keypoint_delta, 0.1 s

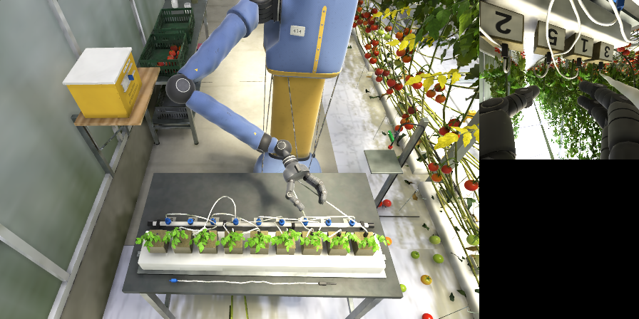R 245 1030 635, 35 22 -91, 93 1 36, 72, tips 0 -48 176, 15 46 178, -15 47 178. Base. Camera 2056, -3 77 64, 100 4 0

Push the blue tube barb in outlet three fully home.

R497493501506514502504516508t500500500i500500500m500500500 B500500500
